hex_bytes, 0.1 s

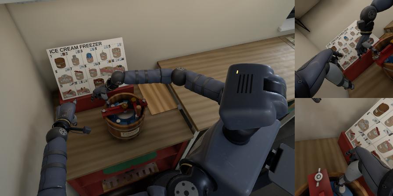R -212 881 650, -4 97 -25, -90 7 42, 69, tips 15 -11 123, 15 104 124, 6 44 74, -10 40 66, -21 39 60. L -292 767 507, -5 87 49, 9 50 -86, 69, tips 15 10 123, 15 -104 124, 6 -44 74, -9 -40 66, -21 -39 60. Base. Camera 1063, 5 78 62, 100 -6 0

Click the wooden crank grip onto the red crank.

7EC80085B800800800480800800800800800800800800800800800800800800800800800800800800800483800800800800800800800800800800800800800800800800800800
